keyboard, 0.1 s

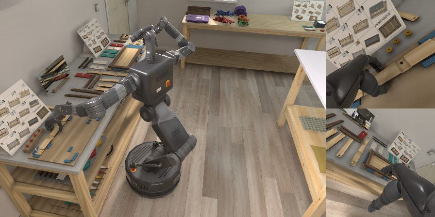R -96 845 1964, 0 100 0, -95 0 33, 96, tips 15 -12 123, 21 106 124, 4 106 125, -13 107 122, -28 104 102. L -686 1091 1157, -1 100 2, 98 2 -20, 46, tips 15 -16 124, 23 -77 126, 6 -78 126, -9 -40 65, -22 -40 58. Base. Camera 1119, 1 62 79, 100 -1 0

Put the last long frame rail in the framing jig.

L> r9 w1
